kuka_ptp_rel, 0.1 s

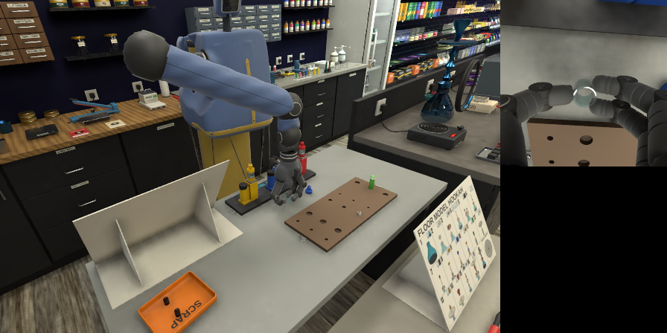R joints 106 24 -119 114 -65 4 74, 666 -63 25, 0 0 -100, -22 97 0, 18, tips 0 -22 158, 15 19 160, -15 18 160. Torso joints 687. Base. Camera 1379 -538 640, -80 37 -48, 44 89 -5

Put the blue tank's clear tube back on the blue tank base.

PTP_REL {A1 1.03, A2 0.23, A3 0.72, A4 0.68, A5 -0.70, A6 1.01, A7 0.50}
GRIP(14.5)
